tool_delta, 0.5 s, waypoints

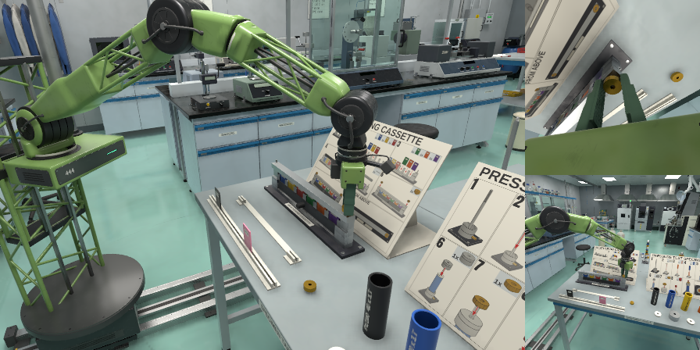R 191 412 706, 0 100 0, -15 0 -99, 26. Base. Camera 519, -2 40 92, 100 4 0

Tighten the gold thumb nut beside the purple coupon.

R500500500500500420510
